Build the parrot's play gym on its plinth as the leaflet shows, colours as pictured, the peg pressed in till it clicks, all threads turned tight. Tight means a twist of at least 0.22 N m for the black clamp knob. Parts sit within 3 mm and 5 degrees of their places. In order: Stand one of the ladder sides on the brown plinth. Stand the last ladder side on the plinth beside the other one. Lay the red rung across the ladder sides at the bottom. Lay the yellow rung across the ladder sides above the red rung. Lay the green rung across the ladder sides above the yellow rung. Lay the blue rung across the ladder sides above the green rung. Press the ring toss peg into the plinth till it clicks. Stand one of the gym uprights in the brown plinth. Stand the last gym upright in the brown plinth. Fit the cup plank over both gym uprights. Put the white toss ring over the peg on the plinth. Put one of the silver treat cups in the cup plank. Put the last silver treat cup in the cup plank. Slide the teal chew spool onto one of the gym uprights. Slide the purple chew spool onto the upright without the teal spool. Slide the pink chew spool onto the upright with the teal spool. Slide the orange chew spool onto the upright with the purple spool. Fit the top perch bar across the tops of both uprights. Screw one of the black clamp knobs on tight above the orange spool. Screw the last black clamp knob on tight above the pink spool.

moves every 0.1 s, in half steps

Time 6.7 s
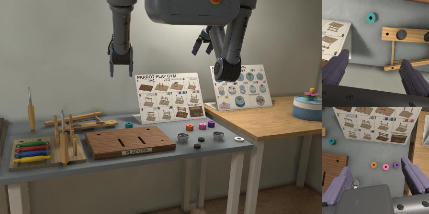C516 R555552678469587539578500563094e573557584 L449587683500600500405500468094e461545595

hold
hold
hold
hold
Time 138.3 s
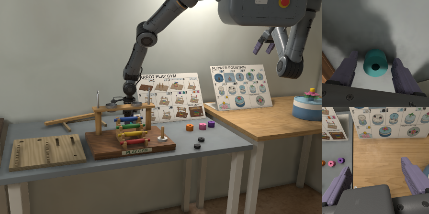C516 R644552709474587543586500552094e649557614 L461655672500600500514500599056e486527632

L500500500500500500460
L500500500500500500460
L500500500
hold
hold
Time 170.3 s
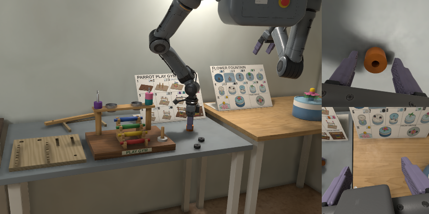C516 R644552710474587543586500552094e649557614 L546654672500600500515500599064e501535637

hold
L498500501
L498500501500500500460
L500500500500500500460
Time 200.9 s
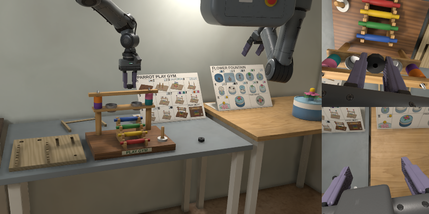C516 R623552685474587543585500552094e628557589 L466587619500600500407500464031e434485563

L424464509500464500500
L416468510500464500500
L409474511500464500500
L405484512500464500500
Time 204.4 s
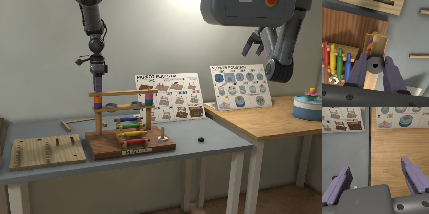C516 R623552685474587543585500552094e628557589 L429594624500600500471500596031e434484563

L502502499500610500500
L502502499500608500500
L502502499500608500500
L502502499500608500500
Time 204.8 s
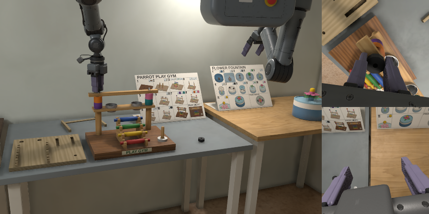C516 R623552685474587543585500552094e628557589 L429594624500600500551500586031e434484562

L502502499500608500500e499496506
L502502499500608500500
L500502500500608500500
L502502499498608501500
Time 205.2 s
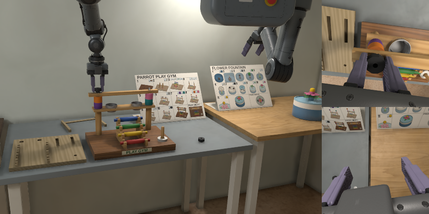C516 R623552685474587543585500552094e628557589 L429594624500600501595500531031e434483563

L502502499498608501500
L502502499500608500500
L500502500499608498500
L502502499499608498500
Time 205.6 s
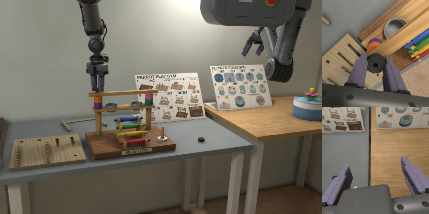C516 R622552685474587543585500552094e628557589 L429594624500600501582500442031e434483563

L502502499500606500500
L502502499500600500500
L502502499498562501500
L502502499498522501500
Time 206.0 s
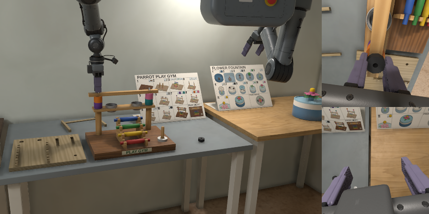C516 R623552685474587543585500552094e628557589 L429594624500600501528501404031e434483563

hold
hold
L499502498499498498510
hold
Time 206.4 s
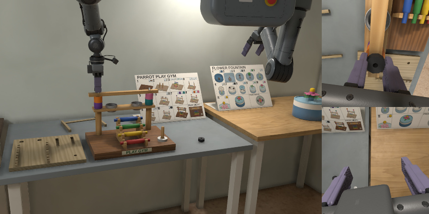C516 R623552685474587543585500552094e628557589 L429594624500600501526500404031e434483563

L502502499
hold
hold
hold
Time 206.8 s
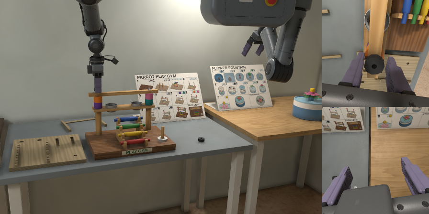C516 R623552685474587543585500552094e628557589 L429595624501600500527500404041e434484563

L500498500500492500500
L500498500500456500500
L500500500500418500500
L498500501500402500500
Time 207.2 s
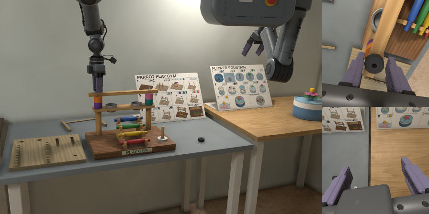C516 R623552685474587543585500552094e628557589 L429595624501600500556500417041e434483563

L500500500500398500500
L500500500500396500500
L500500500500398500500
L500500500500398500500
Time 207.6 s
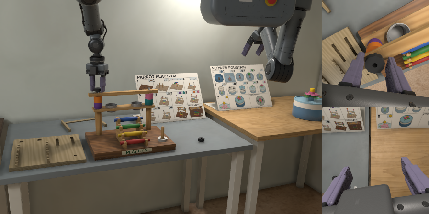C516 R623552685474587543585500552094e628557589 L429595624501600500596500472041e434484563

L500500500498398501500
L500500500498398501500
L500500500500398500500
L499500498500398500500
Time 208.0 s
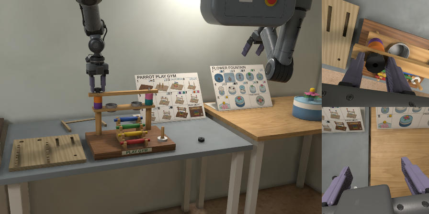C516 R623552685474587543585500552094e628557589 L429595624500600500588500548041e434484563

L500500500501396502500e498492504
L500500500501396502500
L499498503500398500500
L501502497499398498500
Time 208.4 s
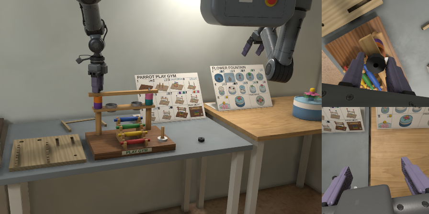C516 R623552685474587543585500552094e628557589 L429594624500600500518500598041e434483563

L500500500500398500500
L500500500500398500500
L500500500500398500500
L500500500500398500500
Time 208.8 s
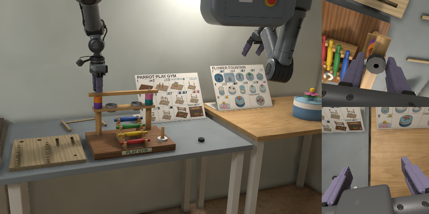C516 R623552685474587543585500552094e628557589 L429595624500600500444500583041e434484563

L500500500500398500500
L500500500500398500500
L500500500500398500500
L502500499500396500500
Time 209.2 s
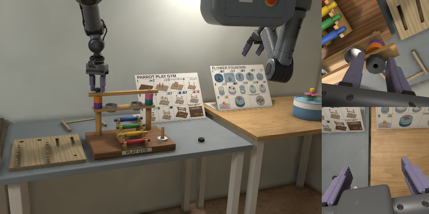C516 R623552685474587543585500552094e628557589 L429595624500600500402500519041e434484563

L502500499500396500500
L500500500500398500500
L500500500500398500500
L500500500500398500500
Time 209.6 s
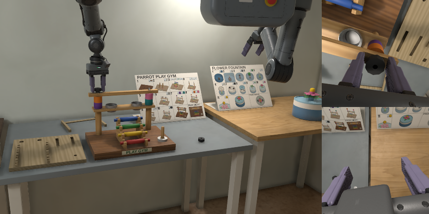C516 R623552685474587543585500552094e628557589 L429595624500600500417500444041e434484563

L500500500500406500500
L500500500500442500500
L499500503500480500500
L500500500500496500500
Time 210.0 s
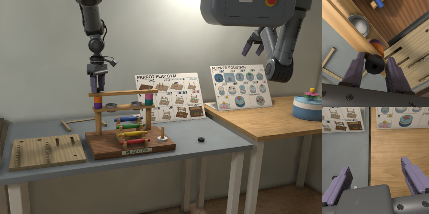C516 R623552685474587543585500552094e628557589 L429595624500600500451500413041e434485563

L500500500500500500460
hold
hold
hold
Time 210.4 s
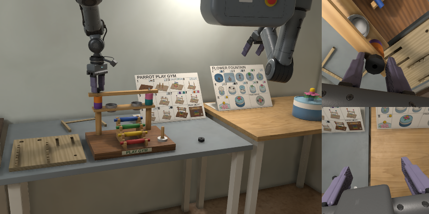C516 R623552685474587543585500552094e628557589 L429595624500600499451500413037e434485563

hold
hold
hold
hold
L500500500500544500500
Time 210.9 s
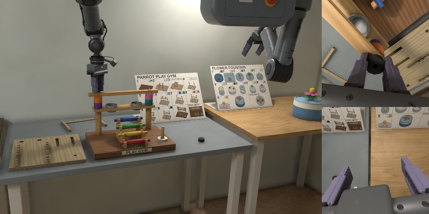C516 R623552685474587543585500552094e628557589 L429595624500600500451500413030e434485563

L500500500500586500500
L500500500500600500500
L500500500500602500500
L500500500500604500500
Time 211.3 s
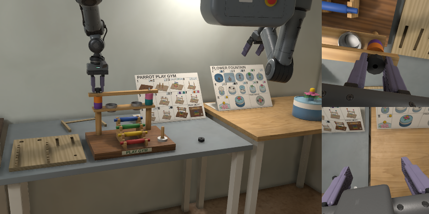C516 R623552685474587543585500552094e628557589 L429595624500600500403500476030e434485563

L500500500499604498500
L500500500499602498500
L502500499499602498500
L502500499499602498500
